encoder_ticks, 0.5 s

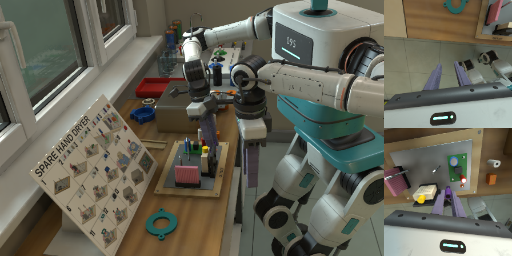R joints 75 34 -84 110 -93 87 -62, 371 -84 71, -13 12 -98, -69 -73 0, 20. L joints 113 60 -104 116 103 -91 39, 399 271 198, 0 0 -100, -26 -97 0, 40. Torso joints 313. Base. Camera 712 955 764, -22 -84 -50, -95 30 -8
2905,2440,1087,3304,986,3034,1347,20,3333,2736,865,3367,3216,1014,2492,40,313,0,0,2048

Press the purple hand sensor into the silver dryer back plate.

2892,2438,1077,3299,968,3022,1351,12,3332,2736,865,3367,3216,1014,2492,40,313,0,0,2048
